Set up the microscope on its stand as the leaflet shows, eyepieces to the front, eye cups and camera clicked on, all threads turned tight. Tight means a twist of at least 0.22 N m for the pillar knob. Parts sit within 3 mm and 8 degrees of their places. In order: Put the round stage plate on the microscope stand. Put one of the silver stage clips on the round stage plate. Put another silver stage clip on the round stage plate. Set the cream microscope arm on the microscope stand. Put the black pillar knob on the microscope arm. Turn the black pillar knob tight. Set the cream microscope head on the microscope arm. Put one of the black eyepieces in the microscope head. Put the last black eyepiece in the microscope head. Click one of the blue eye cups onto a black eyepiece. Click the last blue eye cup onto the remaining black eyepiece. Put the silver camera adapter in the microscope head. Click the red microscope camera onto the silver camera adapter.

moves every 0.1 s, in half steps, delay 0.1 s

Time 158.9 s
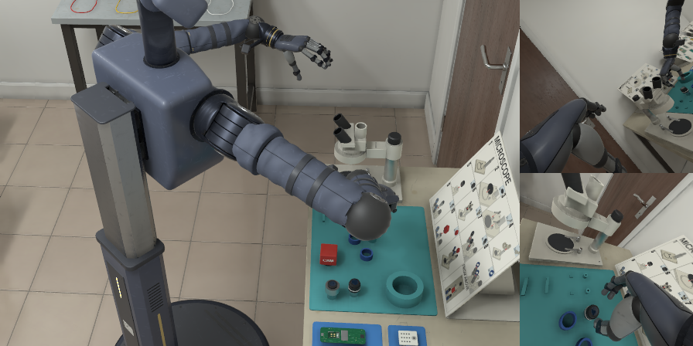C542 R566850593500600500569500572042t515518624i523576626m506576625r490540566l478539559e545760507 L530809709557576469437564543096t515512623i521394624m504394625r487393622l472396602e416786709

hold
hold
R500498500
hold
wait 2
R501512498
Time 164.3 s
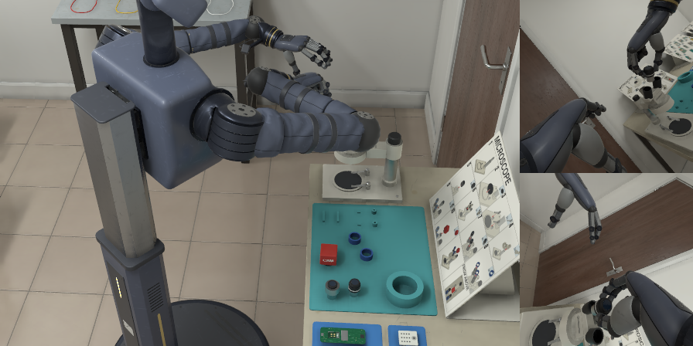C542 R534802659556583495559464572022t515527624i524565625m506564625r490543556l478542551e551770587 L529809710557576469437565542096t515512623i521394624m504394625r487393622l472396602e416786709

R516518500501498498500
hold
hold
hold
hold
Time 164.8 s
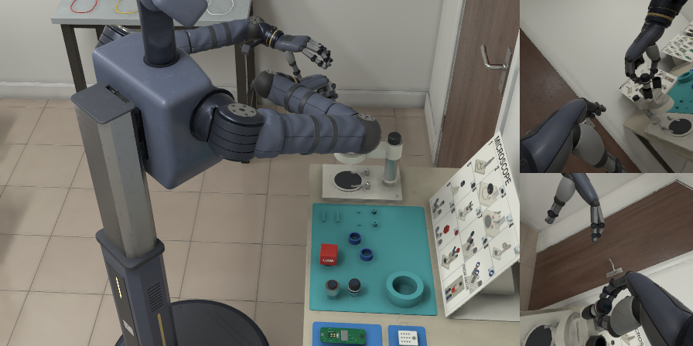C542 R537805660557582496558463573022t515527624i524565625m506564625r490543556l478542551e551771585 L530809709557576469437565543096t515512623i521394624m504394625r487393622l472396602e416786708

hold
hold
R503500500
R506504499
R507506498501500498500
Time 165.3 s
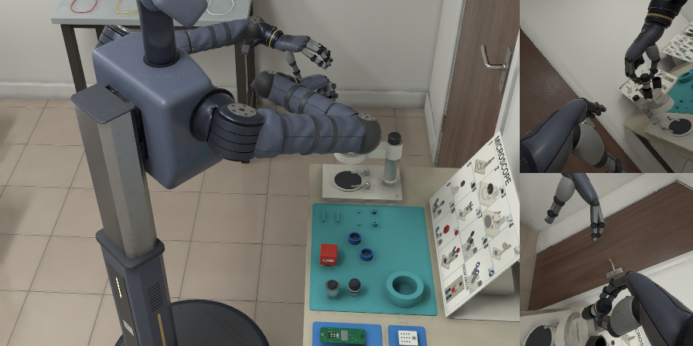C542 R538805660557582496558463573022t515527624i524565625m506564625r490543556l478542551e551771585 L530809709557576469437565543096t515512623i521394624m504394625r487393622l472396602e416786708

R507506498
R507506498503500500500
R506508499
R506508499
R506508499
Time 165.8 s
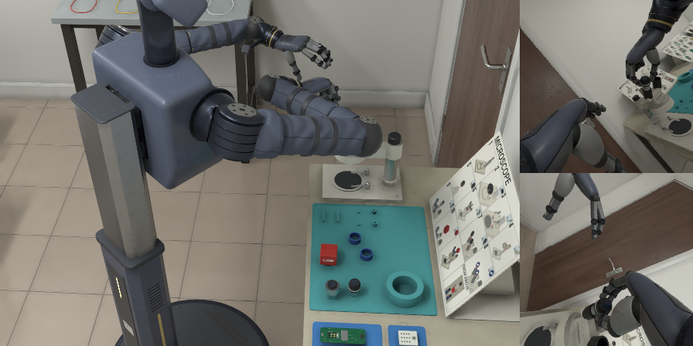C542 R540807660557582497558462572022t515527624i524565625m506564625r490543556l478542551e552772583 L530809709557576469437565543096t515512623i521394624m504394625r487393622l472396602e416786708

R506508499
R506508499
R506508499
R506510499
R506510499
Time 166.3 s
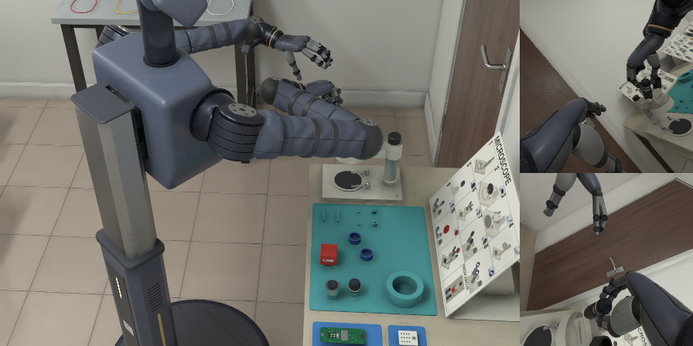C542 R541810660557582497558462572022t515527624i524564625m506564625r490543556l478542551e552773582 L530809709557576469437565543096t515512623i521394624m504394625r487393622l472396602e416786708

R506508499m500492497
R506506499
R504506498
R503506500
R503506500
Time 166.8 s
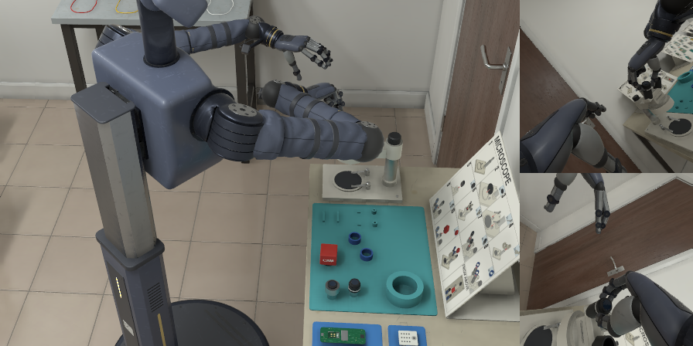C542 R543811659557582497558462572022t515527624i524565625m507564625r490543556l478542551e552773581 L530809709557576469437565543096t515512623i521394624m504394625r487393622l472396602e416786708

R503504500
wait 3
Rt501511498i499494499m500496499
Rt500501500i500500501m500499500
Rt500499500i500501500m500501500
Rt500498500i500503500m500503500
Rt500497499i500504499m500504499
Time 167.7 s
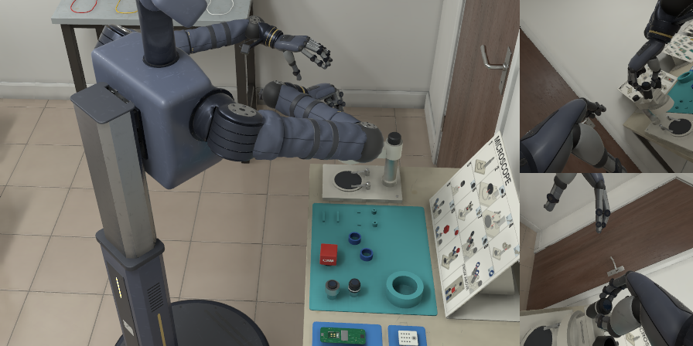C542 R543812660557582497558462572025t515525624i524566626m507566625r490543556l478542551e552774580 L529809709557576469437565543096t515512623i521394624m504394625r487393622l472396602e416786708

Rt500492500i500509500m500508500r500499502l500499501
Rm500508500r500497503l501497503
Rr500498506l500499504
Rt500499500r500499504l500499503
Rr500500503l500501504
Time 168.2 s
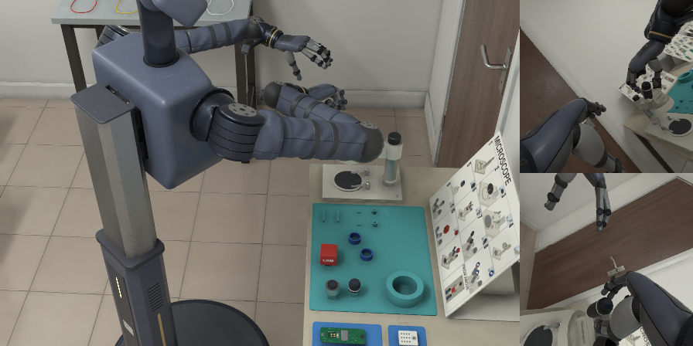C542 R543812659557582497558462572042t515518624i524575626m507575625r490540561l478540554e552774580 L530809709557576469437565543096t515512623i521394624m504394625r487393622l472396602e416786708

Rr500500502l501499504
Rr500500502l501499504
Rr500500502
Rr500500502
R493490499r500500502
R482474501e499488517
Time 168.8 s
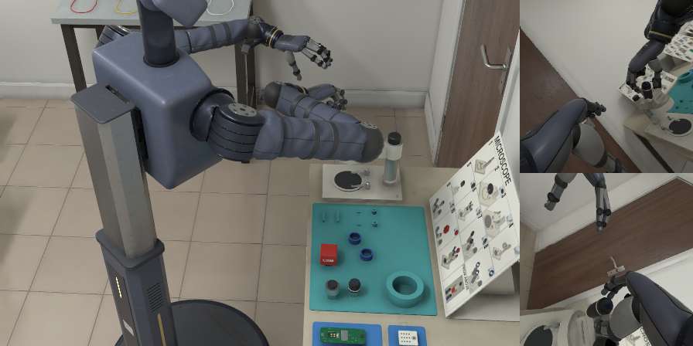C542 R543812659557582497558462572042t515518624i524575626m507576625r490540565l479539560e552774580 L530809709557576469437565543096t515512623i521394624m504394625r487393622l472396602e416786708

R477462490
R485462470500500503500
R501476447499500507500
R513492432500500510500
R522506423500500510500e522494421
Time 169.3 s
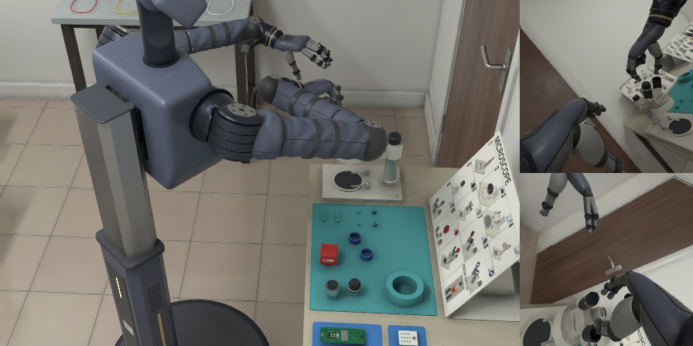C542 R540804652555584498559464572042t515518624i524575626m507576625r490540566l479539560e554771578 L529809710557576469437565542096t515512623i521394624m504394625r487393622l472396602e416786709

R524512425500500510500e520490414
R523516426500500510500e515488410
R522520428500502510500
R521520425500502510500
R521522425500500513500
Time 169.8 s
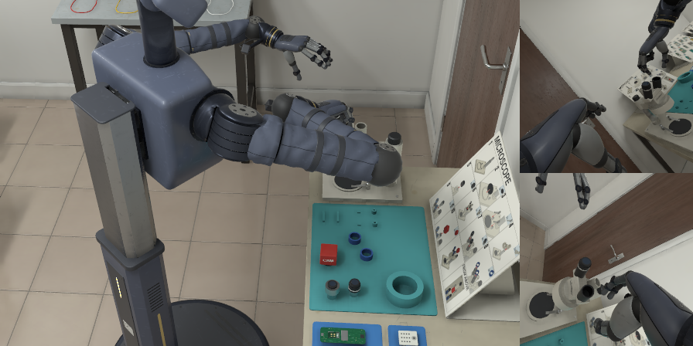C542 R546809630546589498563470572042t515518624i524575626m507576625r490540566l479539560e558768549 L530809709557576469437565543096t515512623i521394624m504394625r487393622l472396602e416786709

R520522427500500513500
R517524427500500513500
R517526427501500511500
R517526427500500513500
R514526427500500513500
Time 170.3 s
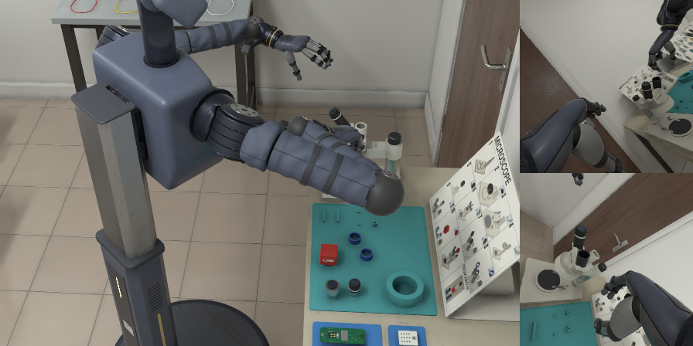C542 R550815612537593498565475572042t515518624i524575626m507576625r490540566l479539560e555764527 L530809709557576469437565543096t515512623i521394624m504394625r487393622l472396602e416786709

R512528427500500513500
R512530427500500513500
R512530427500500513500
R510530426501500511500
R509530428501500511500
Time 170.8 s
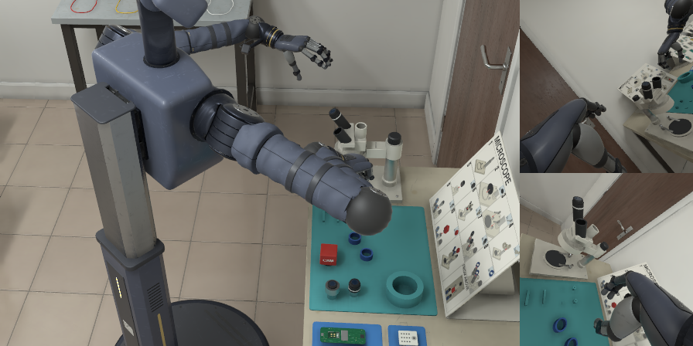C542 R552823593526597499568483572042t515518624i524575626m507576625r490540566l479539560e544754504 L530809709557576469437565543096t515512623i521394624m504394625r487393622l472396602e416786709

R506532428500500513500
R503532428500500513500
R503534428500500513500
R502534430500500510500
R499536430500500510500e466470473
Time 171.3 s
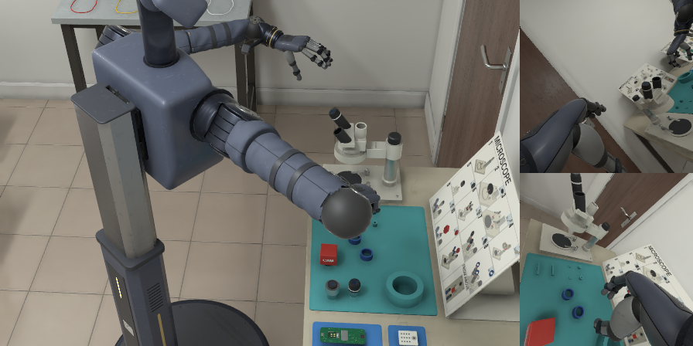C542 R553833572514599499569491572042t515518624i524575626m507576625r490540566l479539560e530740489 L530809709557576469437565543096t515512623i521394624m504394625r487393622l472396602e416786709

R496538431501500511500e466480478
R496538431501502511500
R495540432500502510500
R493542435500500510500
R490544441500500510500
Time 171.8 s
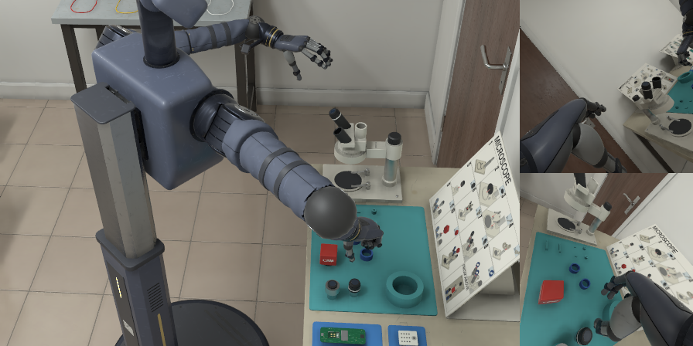C542 R551842556506600500570496571042t515518624i524575626m507576625r490540566l479539560e524736485 L530809709557576469437565543096t515512623i521394624m504394625r487393622l472396602e416786709

R490542451499500507500
R492540468499500504500
R495530483500500503500
R498516496
hold
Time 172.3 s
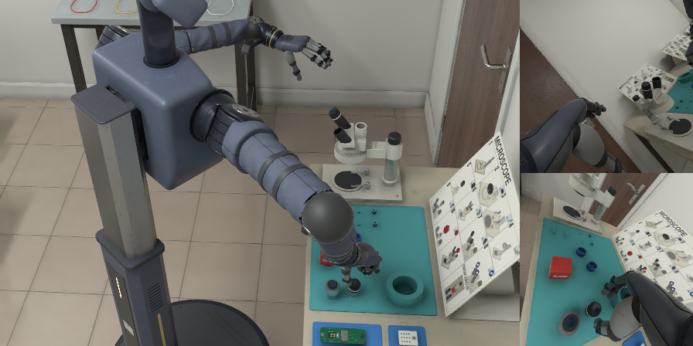C542 R549852546500600500570500571042t515518624i524575626m507576625r490540566l479539560e523738484 L530809709557576469437564543096t515512623i521394624m504394625r487393622l472396602e416786709

hold
R500498500
hold
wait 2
R499514502
R498526503
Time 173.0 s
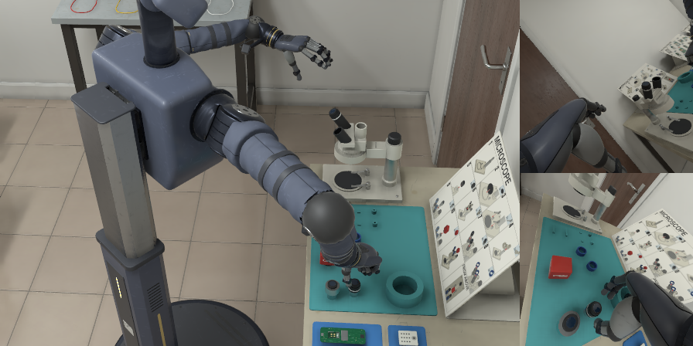C542 R549852546500600500570500571042t515518624i524575626m507576625r490540566l479539560e523738484 L530809709557576469437565543096t515512623i521394624m504394625r487393622l472396602e416786709

R499532504
R500532500e528516522
R500528500e526514518
R498520499e519512515
R500510500e509508507
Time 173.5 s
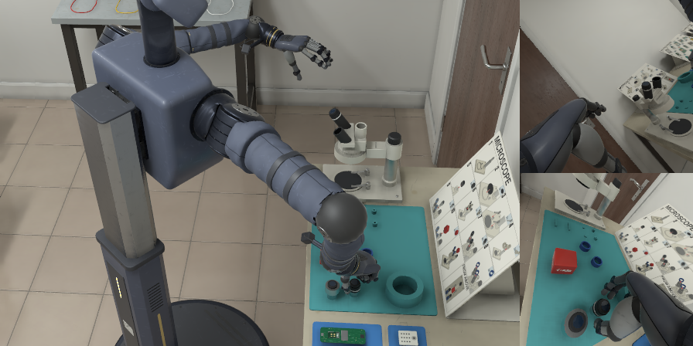C542 R549860547500600500570500571042t515518624i524575626m507576625r490540566l479539560e530743488 L530809709557576469437564543096t515512623i521394624m504394625r487393622l472396602e416786708

Re503502502
hold
hold
Rt500505500i500493499m500496500
hold
Rm500496500
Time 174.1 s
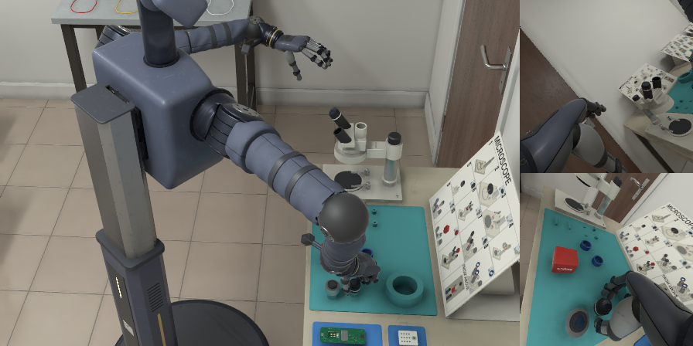C542 R549861547500600500570500571037t515520624i524572625m507573625r490540566l479539560e531744489 L530809709557576469437565543096t515512623i521394624m504394625r487393622l472396602e416786708

Rt500504500i500496500m500496500
Ri500496500m500496500
Rt500504500m500496500
Rt500504500i499496500m500496500
Rt500499500i499501500m500496500
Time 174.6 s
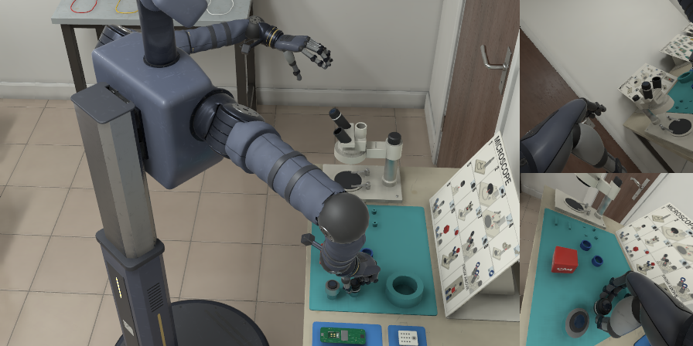C542 R549861547500600500570500571026t515525624i524566625m507567625r490540566l479539560e531744489 L530809709557576469437565543096t515512623i521394624m504394625r487393622l472396602e416786708

Rm500496500
Rt501504499i500498500m500499500
Rt501514497i500494499m499497499r500501498l500501498
Rt501515497i499493499r500500497l501500497
Rt501511498i499495499r500500497l501500497
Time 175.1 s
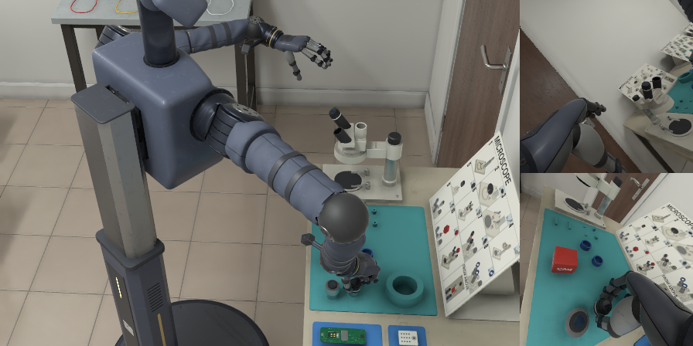C542 R549861547500600500570500571023t515527624i524565625m506565625r490540565l479539559e531744489 L530809709557576469437565543096t515512623i521394624m504394625r487393622l472396602e416786708

Rt501512497i499493498m500495498r500500497l501500497
Rt501514496i499492497m500494497r500500497
Rr500500497l500500498
Rt502516496i499491498m500493498r500500497l500500498
R499490502500500497500m500493498l500500498
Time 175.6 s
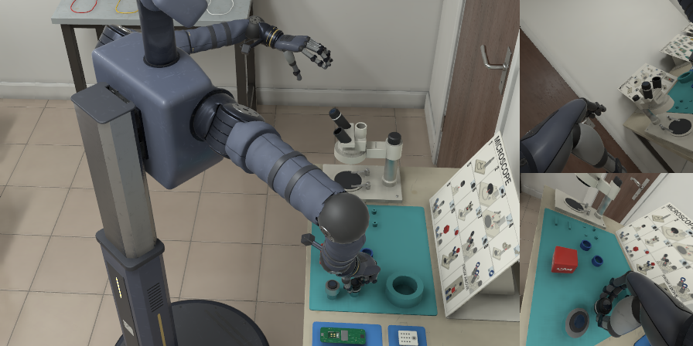C542 R549861547500600500570500571022t514528624i524565625m506565625r490540560l479539555e531744489 L530809709557576469437565543096t515512623i521394624m504394625r487393622l472396602e416786708

R499472507500502490500
R504456521501504483500r500501498l500501498
R506446541502506478500
R508446555502506478500t502518495i498490497m500492497
R510448561499504482500t502520494i498489496m500491496r499501499l500501499
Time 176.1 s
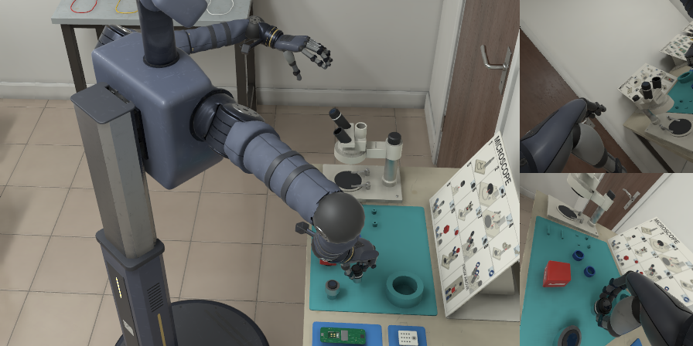C542 R551850554515599500572489568022t515528624i524565626m506565625r491541557l479540552e529742488 L530809709557576469437565543096t515512623i521394624m504394625r487393622l472396602e416786708

R507452565500504484500t502521494i498488496m500490496
R503452567501504486500r499502499
R502454568501504486500l500501500
R499454568501504486500
R498456570501504486500
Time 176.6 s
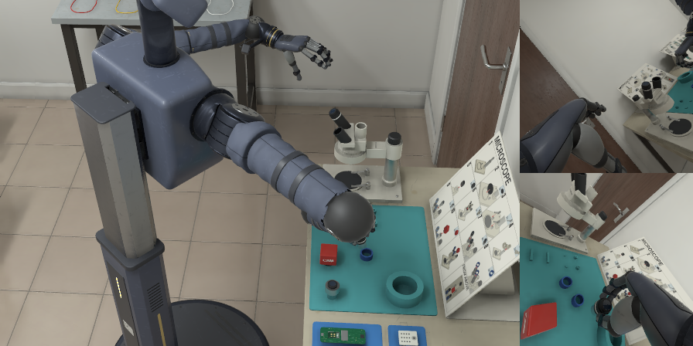C542 R553839570527596499572480566022t514528624i524565625m507565625r490542556l478542551e534745491 L530809709557576469437565543096t515512623i521394624m504394625r487393622l472396602e416786708

R495456570500502487500
R492458571500502487500
R490458571502504488500
R490460571502504488500
R488462573500502490500
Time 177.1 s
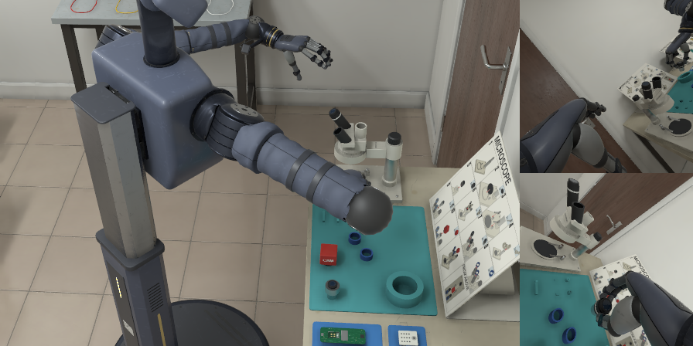C542 R551826591539592499571471563022t514528624i524565625m507565625r490543556l478542551e547756508 L530809709557576469437564543096t515512623i521394624m504394625r487393622l472396602e416786708

R487462571500502490500
R482462570500502490500
R480462571500502490500
R478462569500502490500
R477464571500504490500e523524610
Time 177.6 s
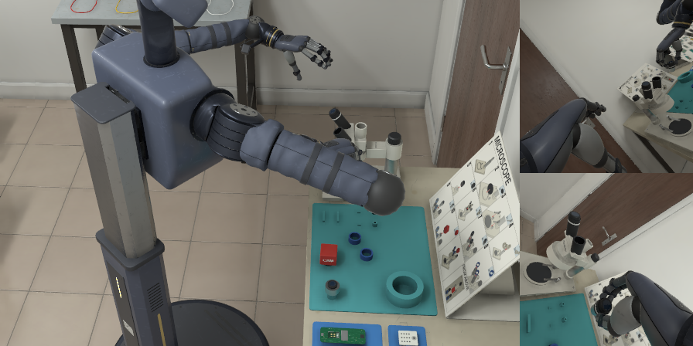C542 R548817608546589498570465562022t514528624i524565625m507565625r490543556l478542551e555764527 L530809709557576469437564543096t515512623i521394624m504394625r487393622l472396602e416786708

R477466571500504490500e516520612
R476468565501502493500e507516597
R479476552499500494500e500510577
R481480543501500496500e503490574
R480484541e511430598
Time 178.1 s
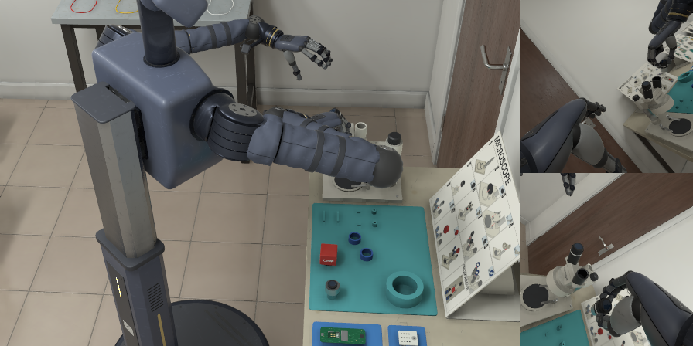C542 R543809624552585497569460561022t514528624i524565625m507565625r490543556l478542551e559769553 L530809709557576469437565543096t515512623i521394624m504394625r487393622l472396602e416786709

R481482543501500496500e509370627
R485478544499502494500e494376617
R481480546498502496500e479420593
R476482550498502496500e470448586 Le498500499
R475484554501502496500e467458581
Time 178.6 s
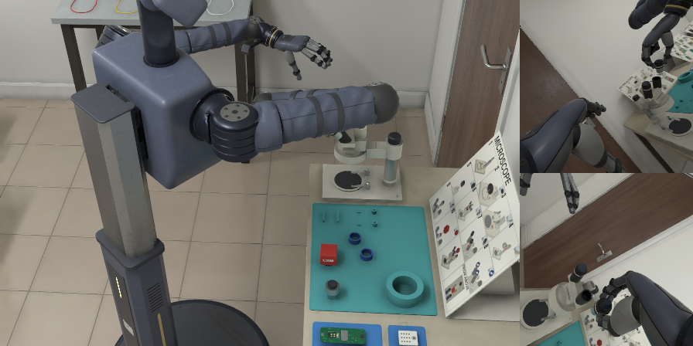C542 R538804636555583497567457560022t514528624i524565625m507565625r490543556l478542551e558746580 L529809710557576469437565542096t515512623i521394624m504394625r487393622l472396602e416786709

R487498546e472484554
R499514530t503521493e486502524
R506516512498500499500
hold
hold
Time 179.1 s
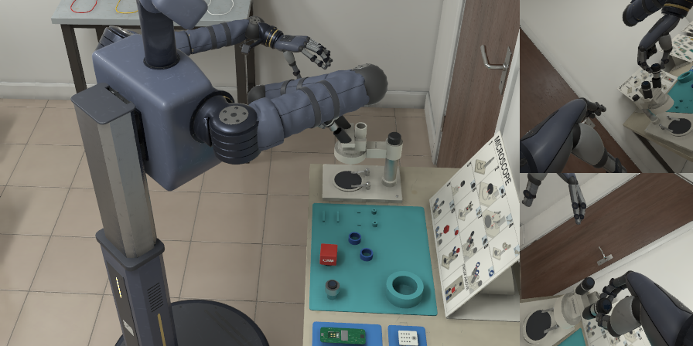C542 R537805645557582496567456560022t515528624i524565625m507565625r490543556l478542551e553741592 L530809709557576469437565543096t515512623i521394624m504394625r487393622l472396602e416787709

hold
hold
hold
hold
hold
hold
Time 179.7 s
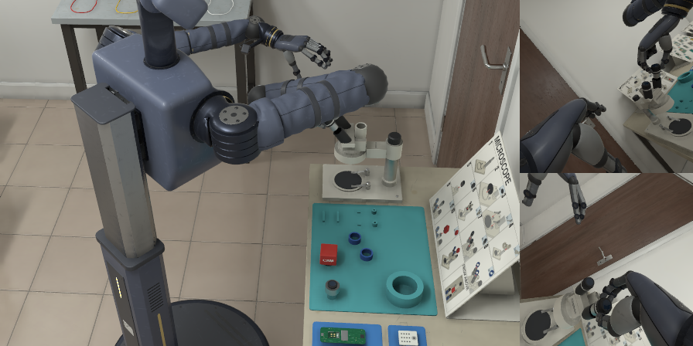C542 R537805645557582496567456560022t515528624i524565625m507565625r490543556l478542551e553741592 L530809709557576469437565543096t515512623i521394624m504394625r487393622l472396602e416787709

R501500498
R503502500501500498500
R506504499501500496500
R506506499501502496500
R504506498
R504508498
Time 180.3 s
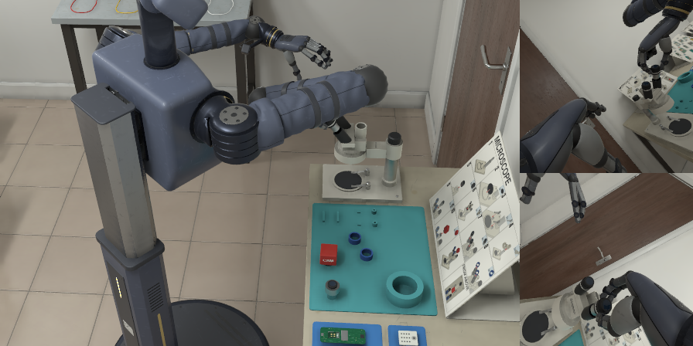C542 R538806644559581497566454559022t515528624i524565625m507565625r490543556l478542551e553742593 L530809709557576469437565543096t515512623i521394624m504394625r487393622l472396602e416787709

R506508499
R507508501
R507508501
R506508499
R506508499
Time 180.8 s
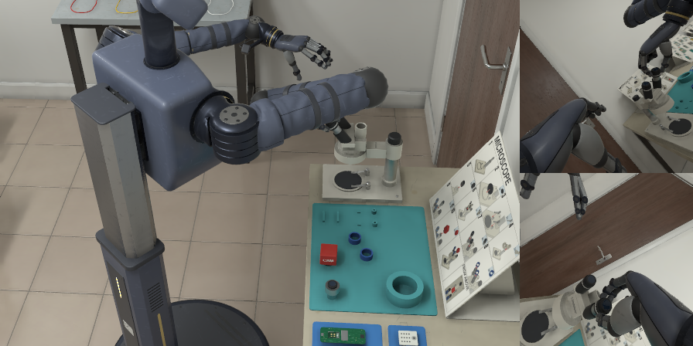C542 R539808644559581496566454559022t515528624i524565625m507565625r490543556l478542551e553744592 L530809709557576469437565543096t515512623i521394624m504394625r487393622l472396602e416787709

R506508499
R506508499
R506508499
R504508498
R504506498
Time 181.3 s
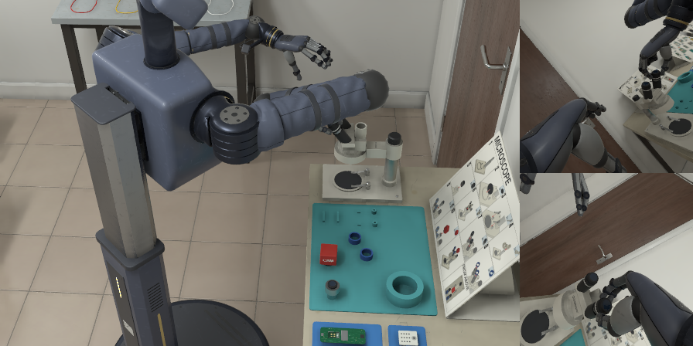C542 R541810644559581496566454559022t515528624i524565625m507565625r490543556l478542551e554744591 L530809709557576469437565543096t515512623i521394624m504394625r487393622l472396602e416787709

R503506500
R503506500
hold
hold
R500500500
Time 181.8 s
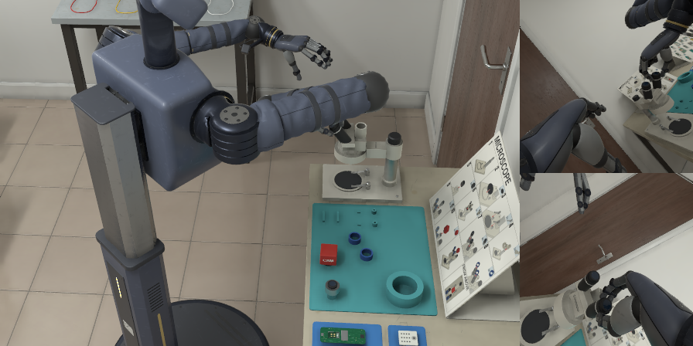C542 R542812644559581497566454559022t515528624i524565625m507565625r490543556l478542551e554745591 L530809709557576469437565543096t515512623i521394624m504394625r487393622l472396602e416787709

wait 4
R500500500
hold
hold
Rt503516496i498491497m499493497
R500502500t501505499i499497499m500497499
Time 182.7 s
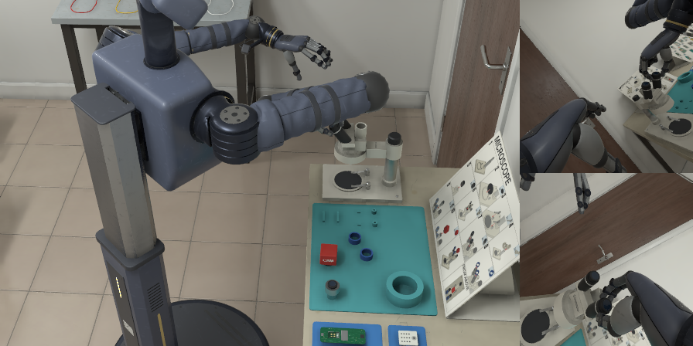C542 R542812644559581496566454559022t515528624i524565625m507565625r490543556l478542551e554745591 L530809709557576469437565543096t515512623i521394624m504394625r487393622l472396602e416787709

Rt500499500i500501500m500501500
Rt500498500i500502500m501502500
Rt500497500i500503500m500503500
Rt500496500i500504500m500504500
Rt500490500i500510500m500511500r500500503l501498503
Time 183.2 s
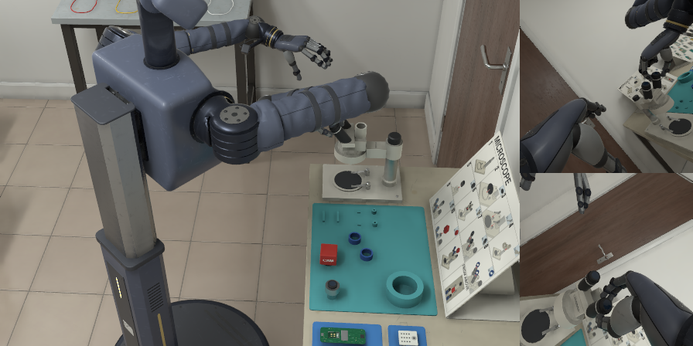C542 R542812644559581496566454559027t515525624i524568625m507567625r490543556l478542551e554745591 L530809709557576469437565543096t515512623i521394624m504394625r487393622l472396602e416787709

R501500498r500499504l500499503
Rm500506500r500498507l500499504
R500500500r500499504l500499502
Rr500501503l500500502
Rr500500502l501498503
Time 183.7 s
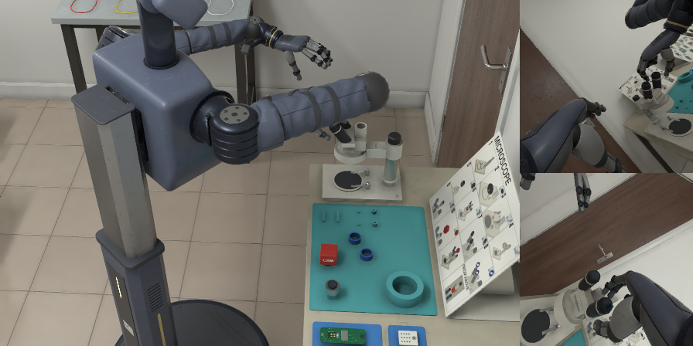C542 R542812644559581496566454559047t514516624i524578625m507578625r490541562l478540555e554745591 L530809709557576469437565543096t515512623i521394624m504394625r487393622l472396602e416787709

Rr500500502
Rl501499503
R498496499r500500501
R487482500r500499501
R481468498
R494472482
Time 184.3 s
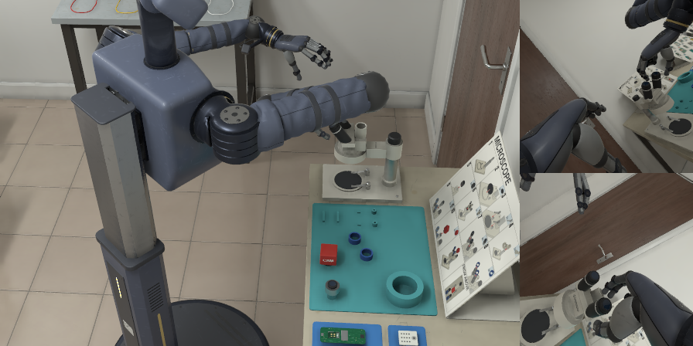C542 R540809644559581497566454559047t515515624i524578625m507578625r490541565l479539559e554744591 L530809709557576469437565543096t515512623i521394624m504394625r487393622l472396602e416787709

R519488464499500502500
R541508445499498504500e528482436
R552526434501498506500e529488421
R553538427500498510500e528496407
R548546426499496514500e527510386
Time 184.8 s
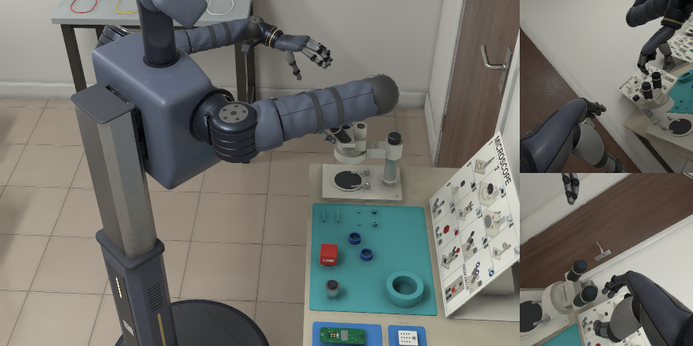C542 R546809634557582497567456560047t515515624i524578625m507578625r490540566l479539560e559741579 L530809709557576469437565543096t515512623i521394624m504394625r487393622l472396602e416787709

R543548427501496518500e522530359
R535556423498494522500e507550340
R530562424499494524500e491554334
R523564426500492528500e472542345
R513568429501492531500e461532356
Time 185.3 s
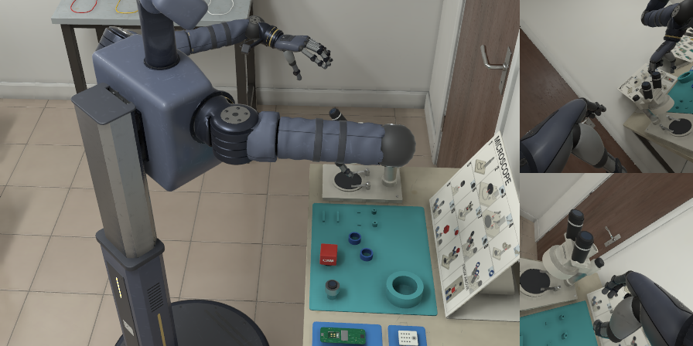C542 R557826612540592498571470563047t515515624i524578625m507578625r490540566l479539560e560752534 L530809709557576469437564543096t515512623i521394624m504394625r487393622l472396602e416787709

R505568435500490533500e456520381
R499570443498490532500
R494572449499492530500
R493568461500494528500e478508460
R492562471500494526500
